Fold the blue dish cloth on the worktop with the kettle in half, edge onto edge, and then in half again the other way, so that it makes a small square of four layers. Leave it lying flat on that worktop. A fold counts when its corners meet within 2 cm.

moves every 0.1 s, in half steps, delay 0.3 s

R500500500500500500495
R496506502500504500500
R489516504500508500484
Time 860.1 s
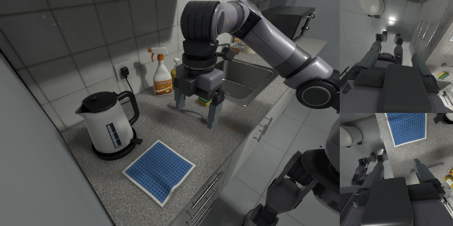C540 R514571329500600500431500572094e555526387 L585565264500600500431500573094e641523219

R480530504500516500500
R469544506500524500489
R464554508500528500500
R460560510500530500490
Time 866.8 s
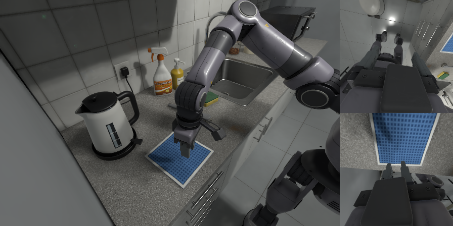C540 R510608327500600501554499584026e550525380 L585565264500600500431500573094e641523219

R500494488
R500498496500504500497
R500500500498500501497
hold
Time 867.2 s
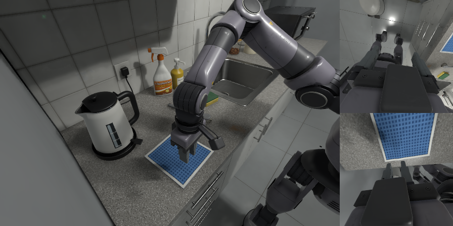C540 R509606322500600501566500575026e549522375 L585565264500600500431500573094e641523219

hold
hold
hold
hold
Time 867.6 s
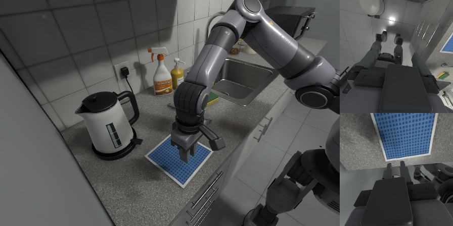C540 R509606322499600500566500575023e549522375 L585565264500600500431500573094e641523219

R494516489
R488536477501502497500
R483560468501504497500
R485576467
R491570480
R495554491
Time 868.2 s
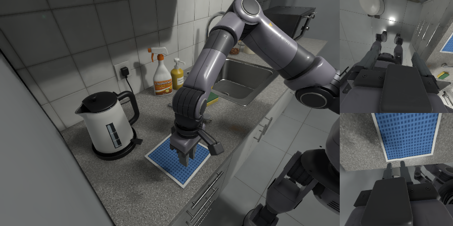C540 R508611319501600500567499574023e545525369 L585565264500600500431500573094e641523219

R499530498
hold
R500500500
hold
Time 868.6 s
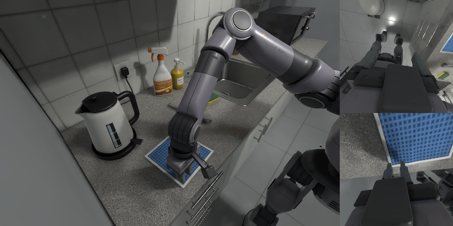C540 R506624316501600501567499574023e540529364 L585565264500600500431500573094e641523219

hold
R500504500
R500508500500502500500
R500510500
R499508498
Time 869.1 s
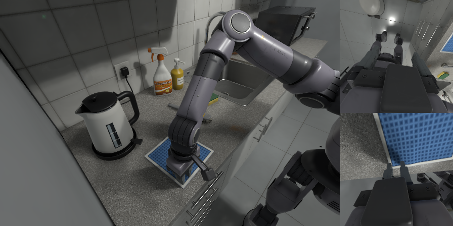C540 R506624316500600500567499574023e540529364 L585565264500600500431500573094e641523219

R499508498498500501500
R500508500
R501510502
R500512500
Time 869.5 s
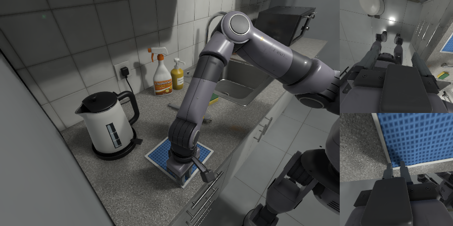C540 R506626316500600500568500573023e540530363 L585565264500600500431500573094e641523219

R500512500
R500510500
R500500500
hold
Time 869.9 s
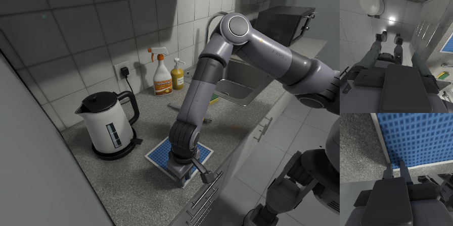C540 R506629316500600500568500573023e539531363 L585565264500600500431500573094e641523219

hold
hold
hold
hold
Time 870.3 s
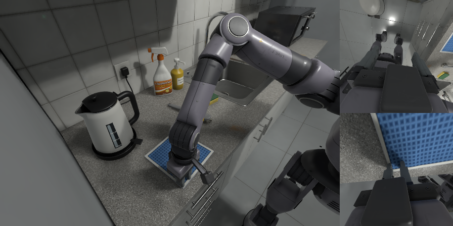C540 R506629316500600500568500573023e539531363 L585565264500600500431500573094e641523219

R500504500
R500506500500500500496
hold
R500504500500500500496
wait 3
R500504500500500500494
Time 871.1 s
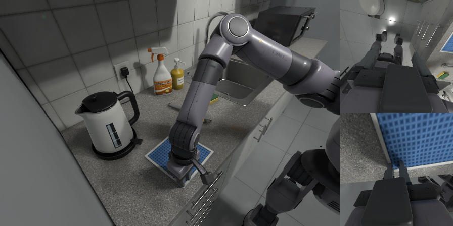C540 R506629316500600500568500573019e539531363 L585565264500600500431500573094e641523219

hold
R500506500500500500496
hold
R501506502502500499497
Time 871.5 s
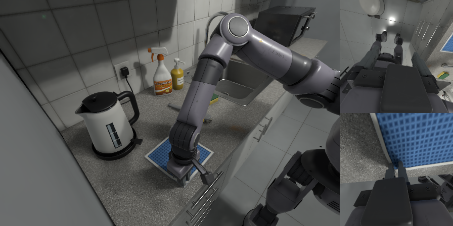C540 R506629315500600499568501573013e539531363 L585565264500600500431500573094e641523219

hold
hold
hold
hold
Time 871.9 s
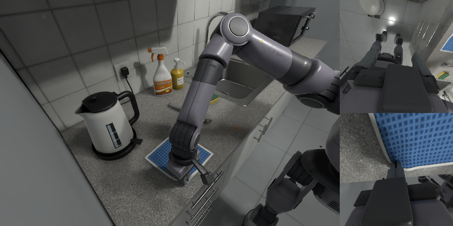C540 R506628315499600500568500573005e539531363 L585565264500600500431500573094e641523219

hold
R504488507
R509468513
R519450522
R530444534
R543452550
R551466561
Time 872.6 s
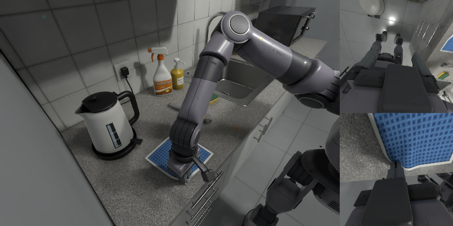C540 R507624317500600500568500573005e542528367 L585565264500600500431500573094e641523219

R553486564e548484563
R553504560
R546514550
R534516538
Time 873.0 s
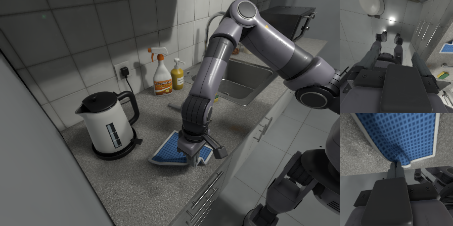C540 R517615327500600499568501574005e552524382 L585565264500600500431500573094e641523219

R516510521
hold
R501500502
hold
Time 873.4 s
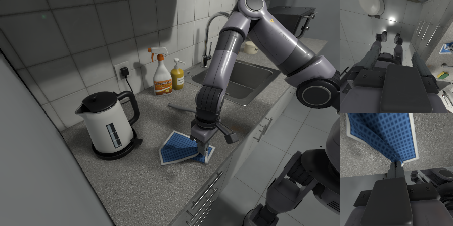C540 R525618337500600499568500574005e558523388 L585565264500600500431500573094e641523219

hold
R499512498
R500526500
R501532502
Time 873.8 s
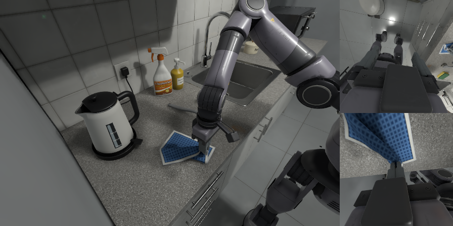C540 R526618337500600500568500574005e558522388 L585565264500600500431500573094e641523219

R501530502500500500517
R503518501
R500506500
R500500500
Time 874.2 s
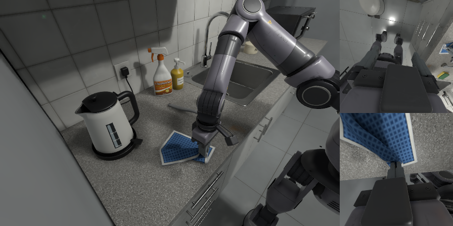C540 R526623337500600500568500574005e555525387 L585565264500600500431500573094e641523219

hold
hold
R501500502500500500511
R510500510
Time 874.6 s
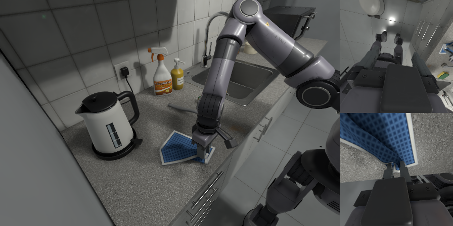C540 R526625337500600500568500574022e555525387 L585565264500600500431500573094e641523219

R519500522500500500513
R525496530
R526488531
R513464520500496500500
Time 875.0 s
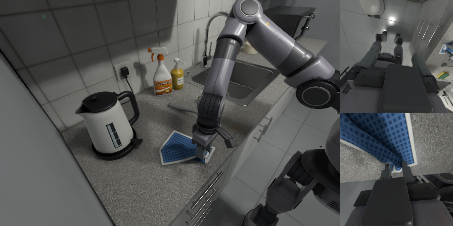C540 R527625339500600500568500574045e557524388 L585565264500600500431500573094e641523219

R492444507502492499495e533476507
R465452499502482499500
R442476498500472500491
R428494498500466500500
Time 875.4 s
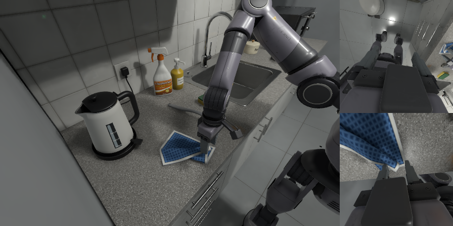C540 R531620344500600500566500575046e564519390 L585565264500600500431500573094e641523219

R427502499500464500486
R428502498500464500500
R429502500500464500496
R429500500500464500500
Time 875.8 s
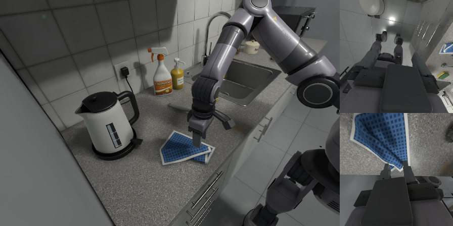C540 R518615344500600500550500587032e559526391 L585565264500600500431500573094e641523219

R428500498500464500496
R432500496501466502500
R436502496499468503500
R451502497498476501500
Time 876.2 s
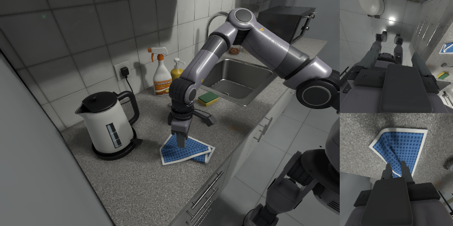C540 R503615344501600500525500597024e551535390 L585565264500600500431500573094e641523219

R465502499500482500500
R481500499
R493498499499498503497
R499498498499500503497
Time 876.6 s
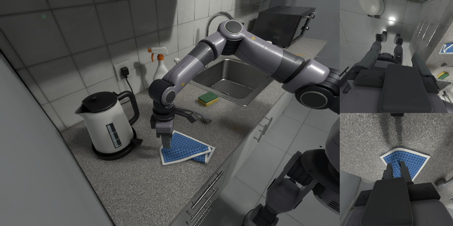C540 R491615344501600500505500600024e545539385 L585565264500600500431500573094e641523219

hold
R500500500
R500500500500500500497
hold
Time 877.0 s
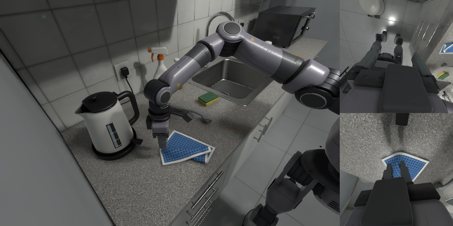C540 R490615343500600500502500600024e545539384 L585565264500600500431500573094e641523219

hold
R502502495499496498500
R502504487499490498500
R501508481500482500500
R503516476500476500500
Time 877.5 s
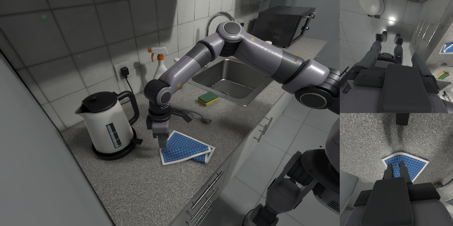C540 R490615343500600500502500600021e545539384 L585565264500600500431500573094e641523219

R503528471500474500500
R504540473500476500500
R502542483500486500500
R501536493500494500500
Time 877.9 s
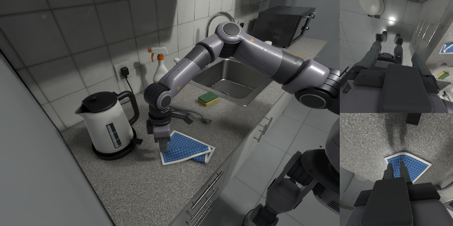C540 R490618339500600500488500599021e543539381 L585565264500600500431500573094e641523219

R499520498
hold
R500500500
hold
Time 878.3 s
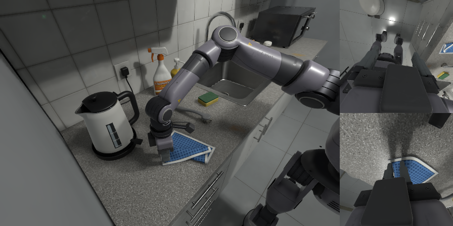C540 R491626336501600500479500598021e541541378 L585565264500600500431500573094e641523219

hold
R500504500
R500508500
R500510500
R500510500
R500510500
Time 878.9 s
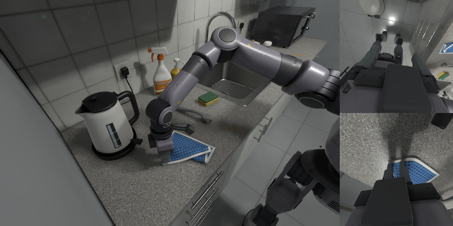C540 R491626336500600500479500598021e540541378 L585565264500600500431500573094e641523219

R500510500
R500510500
R500510500
R500500500
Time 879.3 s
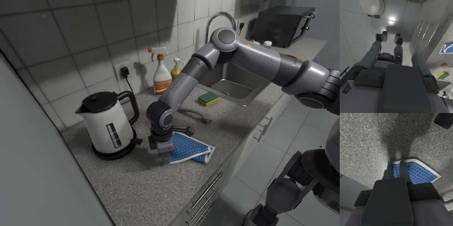C540 R491629336500600500479500598021e540542377 L585565264500600500431500573094e641523219

hold
hold
hold
hold
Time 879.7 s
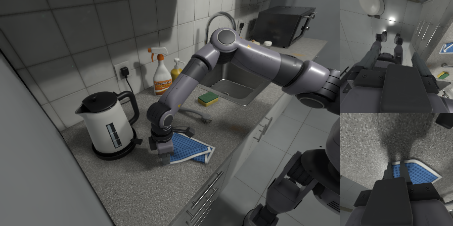C540 R491629336500600500479500598021e540542377 L585565264500600500431500573094e641523219

hold
R500504500
R500506500498500501496
hold
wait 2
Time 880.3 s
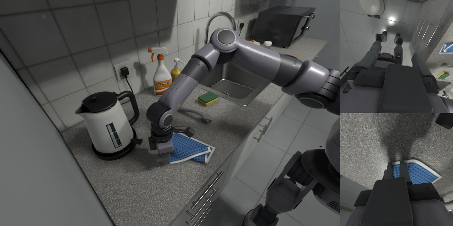C540 R491629336500600500479500598021e540542377 L585565264500600500431500573094e641523219

R500504500502500499495
hold
R500506500500500500496
hold
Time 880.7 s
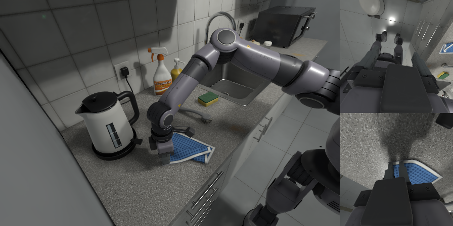C540 R491629336500600500479500598013e540542377 L585565264500600500431500573094e641523219

R501504502500500500497
hold
R501506502499500498506
hold
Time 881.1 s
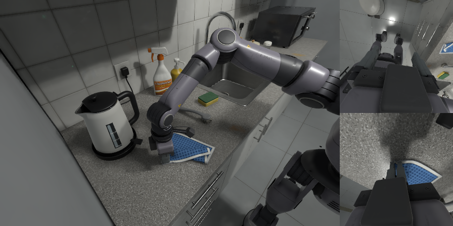C540 R491629336500600500479500598001e540542377 L585565264500600500431500573094e641523219

hold
hold
hold
hold
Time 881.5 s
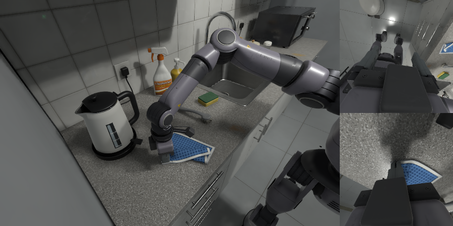C540 R491629336500600499479501598003e540542378 L585565264500600500431500573094e641523219

R501494502500500500509
R499480503500500500519
R499462503
R497452504503500501506
R500456504
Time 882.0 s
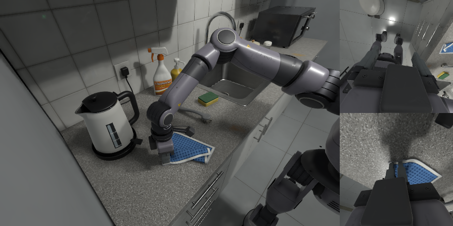C540 R491627336500600499479501598022e541542378 L585565264500600500431500573094e641523219

R499468503
R499482503
hold
hold
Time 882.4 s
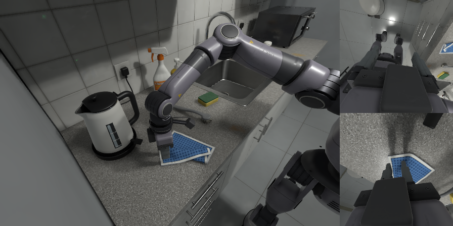C540 R491619337500600500479500598028e542539380 L585565264500600500431500573094e641523219

hold
R497518499500504500500
R495534498500508500497
R494542497499512498500
R494536497497510499500
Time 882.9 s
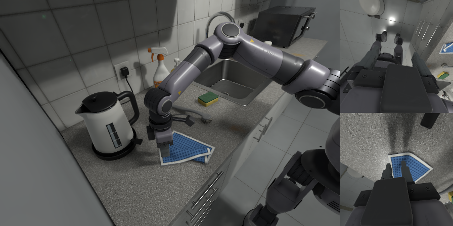C540 R490618337500600500479500598028e542539380 L585565264500600500431500573094e641523219

R497522499498506501500
hold
R500500500
hold
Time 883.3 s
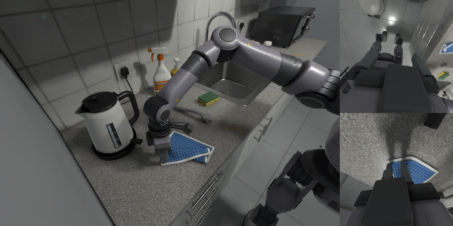C540 R489626337501600500486500599025e540541377 L585565264500600500431500573094e641523219

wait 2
R500502500
R500506500
R500508500
R500508500
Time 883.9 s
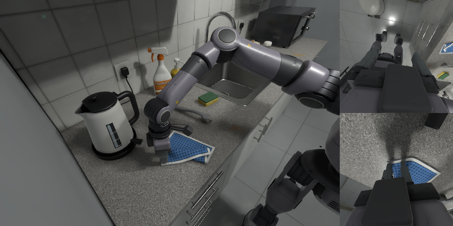C540 R489626337500600500486500599025e540541377 L585565264500600500431500573094e641523219

R500508500
R500510500
R500510500
R500510500
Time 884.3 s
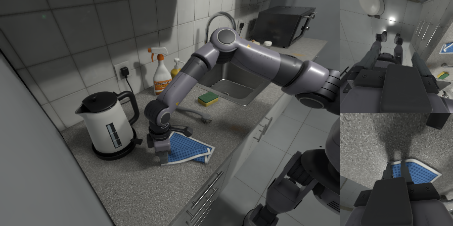C540 R489628337500600500486500599025e540542377 L585565264500600500431500573094e641523219

R500512500
R500500500
hold
hold
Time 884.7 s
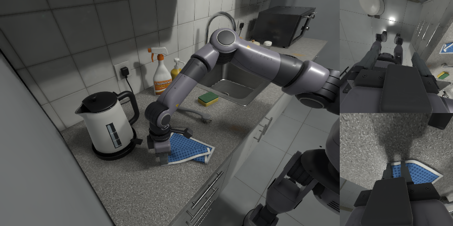C540 R489629337500600500486500599025e540542377 L585565264500600500431500573094e641523219

hold
hold
hold
R500504500
R500506500500502500497
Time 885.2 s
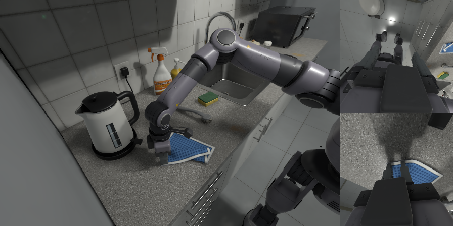C540 R489629337500600500486500599025e540542377 L585565264500600500431500573094e641523219

R500506500
hold
hold
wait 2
R500506500500500500496
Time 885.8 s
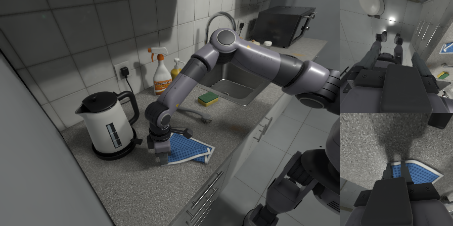C540 R489629336500600500487500599022e540542377 L585565264500600500431500573094e641523219

hold
R500506500500500500496
hold
R501506502499500498496
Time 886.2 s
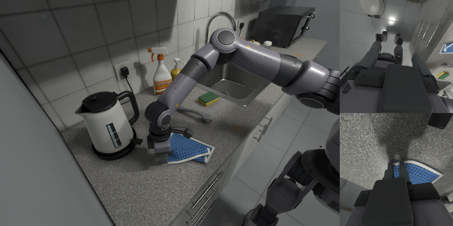C540 R489629336500600500487500599018e540542377 L585565264500600500431500573094e641523219

hold
R500506500500500500497
hold
R500506500502500499497
